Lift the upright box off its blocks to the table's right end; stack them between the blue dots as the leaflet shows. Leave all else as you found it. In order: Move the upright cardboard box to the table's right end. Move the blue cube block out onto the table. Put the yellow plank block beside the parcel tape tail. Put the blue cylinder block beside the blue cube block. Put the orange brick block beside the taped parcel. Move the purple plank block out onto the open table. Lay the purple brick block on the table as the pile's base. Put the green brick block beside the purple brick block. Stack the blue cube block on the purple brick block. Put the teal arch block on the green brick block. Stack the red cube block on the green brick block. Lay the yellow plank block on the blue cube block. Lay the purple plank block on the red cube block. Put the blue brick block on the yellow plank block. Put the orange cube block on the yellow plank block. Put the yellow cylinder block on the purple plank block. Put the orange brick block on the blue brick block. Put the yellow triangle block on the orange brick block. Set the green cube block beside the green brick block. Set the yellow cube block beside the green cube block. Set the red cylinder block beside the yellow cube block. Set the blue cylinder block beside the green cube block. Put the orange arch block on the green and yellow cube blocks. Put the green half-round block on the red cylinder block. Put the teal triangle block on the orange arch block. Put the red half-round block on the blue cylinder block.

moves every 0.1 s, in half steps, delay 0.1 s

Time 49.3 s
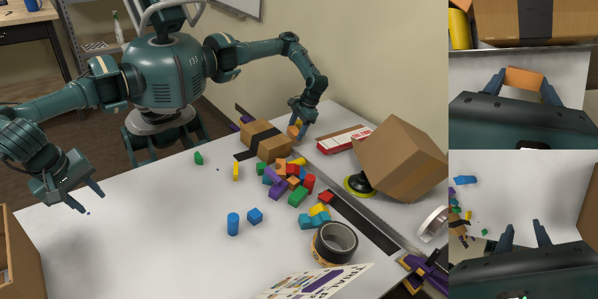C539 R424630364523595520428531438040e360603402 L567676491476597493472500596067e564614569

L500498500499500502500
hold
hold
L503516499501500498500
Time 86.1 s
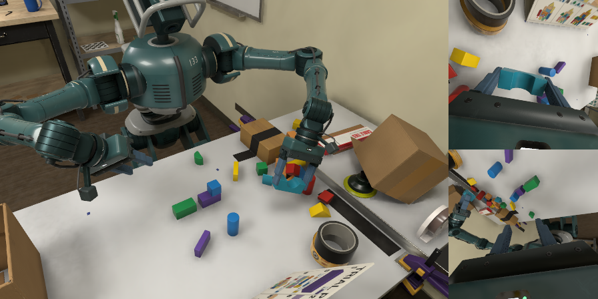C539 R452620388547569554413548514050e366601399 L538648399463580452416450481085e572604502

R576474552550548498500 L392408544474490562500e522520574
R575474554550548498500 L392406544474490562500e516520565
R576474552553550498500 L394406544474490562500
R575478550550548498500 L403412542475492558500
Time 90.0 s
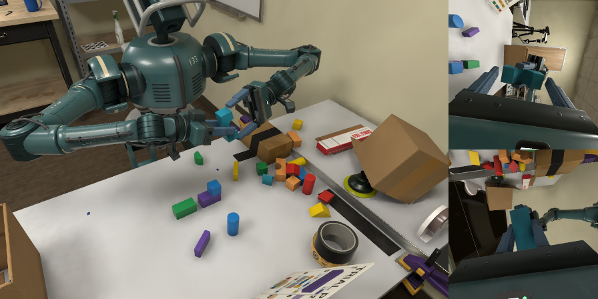C539 R502617420584529545450513585034e381607393 L505614420432519429474403498097e576612526

L577522551531512466500
R498504499495494497500 L581532544541516455500
R494508498484486491500 L585536542544518450500e499460487
R488516499471474485500e504526498 L587536543545518449500e500462476
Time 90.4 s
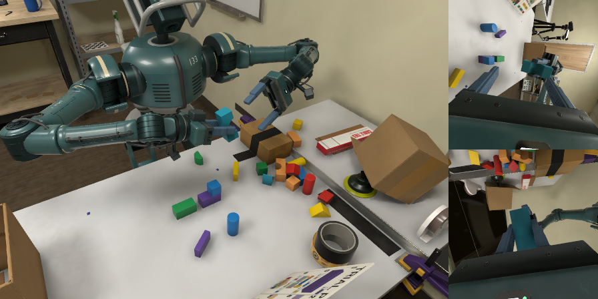C539 R502617420584529546449514585034e381608392 L521617431435546440454413483097e576609535

R484524499460464480500 L586534545545516449500e498462467
R480528498452458474500 L586532545545516449500
R478532497451456473500 L584530541543516452500
R478532497449454472500 L573524536537514457500
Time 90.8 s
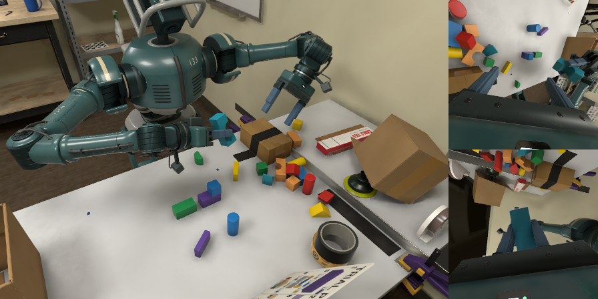C539 R499622420576531557435542563034e382615392 L539624440452581467425443468097e575601530

R479532495448452474500 L555518526527510468500
R479532495448454474500e519506496 L535510517516506480500
R479534495449454475500
R478534492449454472500 L503502502502500497500
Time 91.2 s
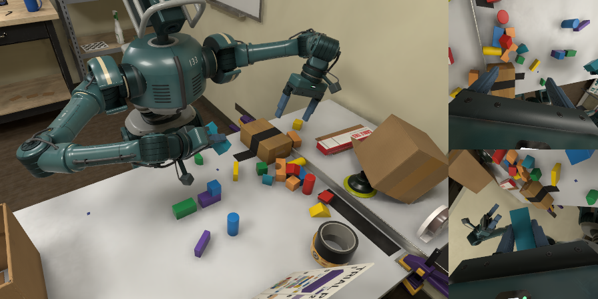C539 R494629419561542567434574513034e387619391 L551628446471595489412469465097e575598524

R478534492449454472500 L500500500
R478534492451454473500
R480534491448454474500
R481534489448454474500
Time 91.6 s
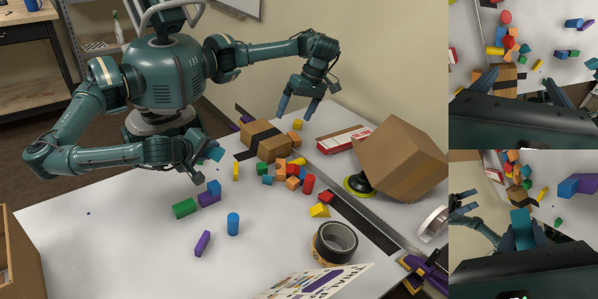C539 R490636417549555568450582471034e390621391 L551628446472595489411470465097e575598524

R481532489448454474500e503496499
R481534489451456473500e497494501
R481534489451456473500e490492500
R481534489449454475500e487498501
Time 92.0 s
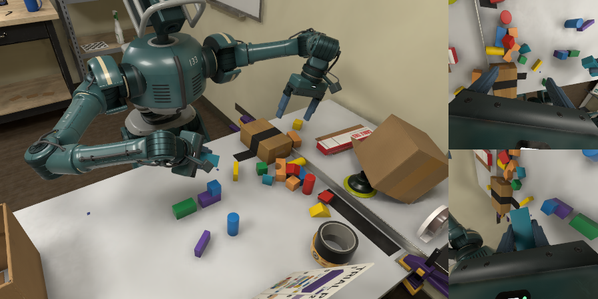C539 R486642415540570559482570430034e390620391 L551628446472595489411470465097e575597524

R483532486448454474500
R483530486449454475500
R483532486451454473500
R486536485452456474500
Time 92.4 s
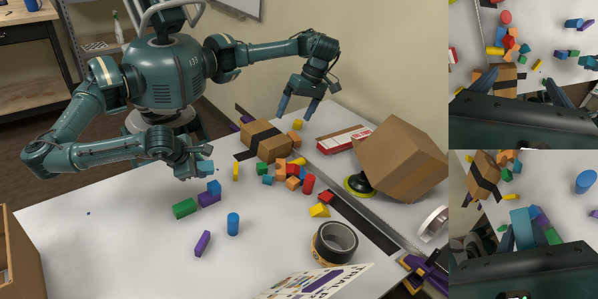C539 R482650412538582544520539410034e388621391 L551628446472595489411470465097e575598524

R487548486454458475500
R490554490462468481500
R493556495479482488500
R497542498
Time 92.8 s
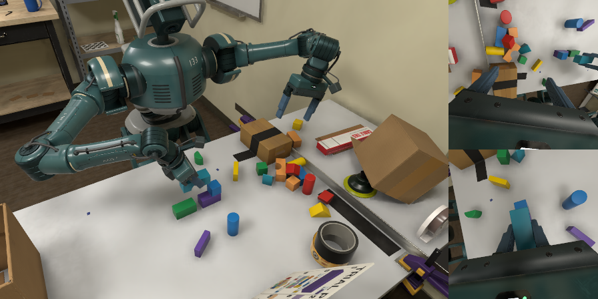C539 R479660410542587527551502414034e381625394 L551628446472595489411470465097e575598524

R498522499498498499500
hold
hold
R501516503499502502500
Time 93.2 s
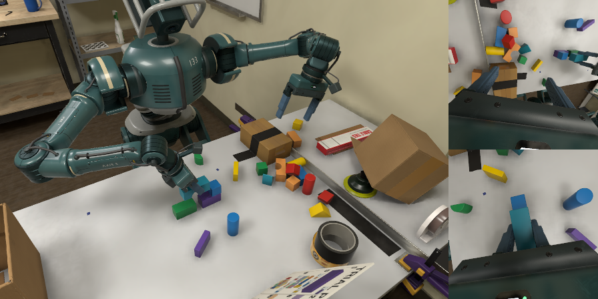C539 R479665409543586526553500415034e380626394 L551628446472595489411470465097e575598524

R502534504e499506502
R502542504500502500500
R503538502500502500500
R503528502
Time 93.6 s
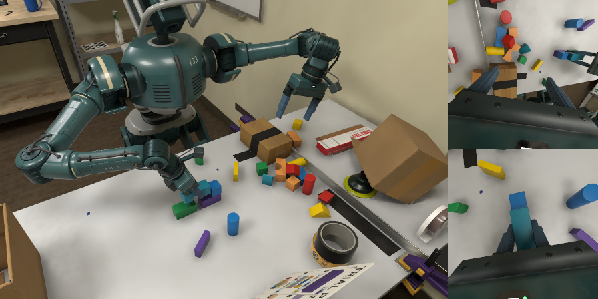C539 R479670410543587526552500415034e381628394 L551628446472595489411470465097e575598524

R503518502
R503508502
hold
hold
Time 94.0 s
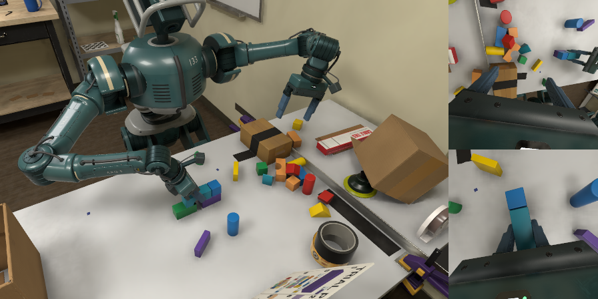C539 R480674410543587525551500414034e381629395 L551628446472595489411470465097e575598524

hold
R500500500500500500500
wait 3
R500500500500500500514 L500500500500500500460
R500500500500500500513 L500500500500500500460
L500500500500500500460
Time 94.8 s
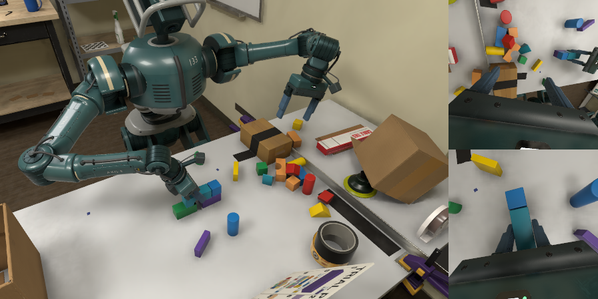C539 R480674410543587525551500414045e381629395 L551628446472595489411470465084e575598524

L500500500500500500460
L500500500500500500467
hold
hold
